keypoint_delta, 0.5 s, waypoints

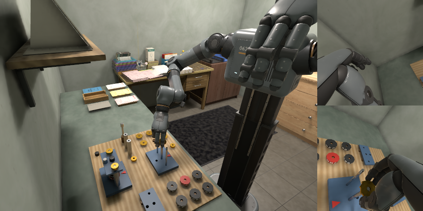R 23 532 626, 0 100 -1, -27 -1 -96, 35, tips 17 20 124, 26 71 125, 6 71 125, -14 43 56. L 192 88 296, 0 100 0, 76 0 65, 96, tips 17 13 122, 29 -106 123, 6 -107 125, -18 -107 121. Base. Camera 674, 1 48 88, 100 -1 0

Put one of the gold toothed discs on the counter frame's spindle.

R498550492499498500507503528t501514497i499493499m500492498r500499500 L500500500 B500500500
